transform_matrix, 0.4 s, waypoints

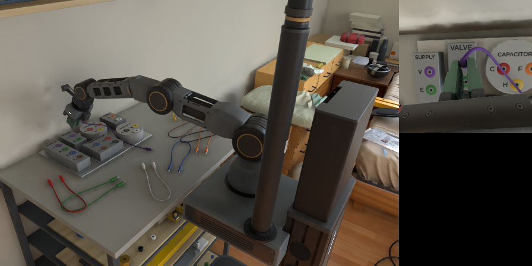R 795 111 110, 53 8 -85, 15 -99 0, 10. Base. Camera -283 806 772, 48 -72 -50, -82 -58 4
matrix: 0.837 0.146 0.527 0.795 0.122 -0.989 0.081 0.111 0.533 -0.004 -0.846 0.110; gripper: 0.010
base: 0.000 0.000 0.000

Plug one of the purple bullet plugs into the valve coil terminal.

matrix: 0.837 0.146 0.528 0.793 0.122 -0.989 0.081 0.114 0.534 -0.004 -0.846 0.094; gripper: 0.000
